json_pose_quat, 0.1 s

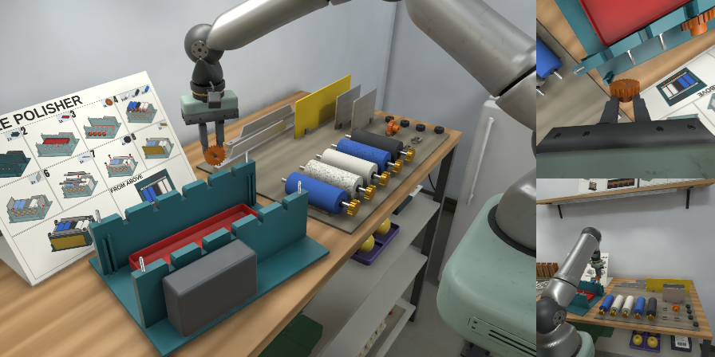R 663 114 959, 0 0 -100, 54 84 0, 21. Base. Camera 35 725 1408, 53 -67 -52, -79 -61 0
{"arm": {"position": [0.663, 0.114, 0.959], "rotation": [0.002, -0.279, -0.960, 0.001], "gripper": 0.021}, "base": [0.000, 0.000, 0.000]}

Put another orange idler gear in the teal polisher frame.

{"arm": {"position": [0.680, 0.158, 0.948], "rotation": [-0.001, -0.199, -0.980, 0.000], "gripper": 0.011}}
